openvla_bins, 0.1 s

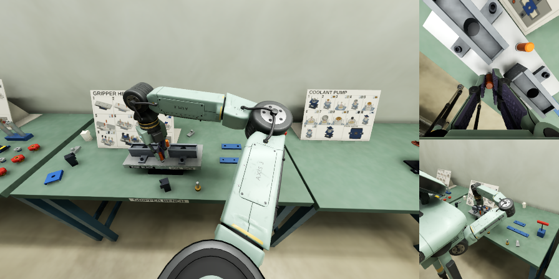R -201 62 570, 0 75 66, 73 -45 52, 13. Base. Head 1 41. Camera 538, 0 -76 -65

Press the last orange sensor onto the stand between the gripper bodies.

128 130 130 128 128 128 0 128 128 128 128 128
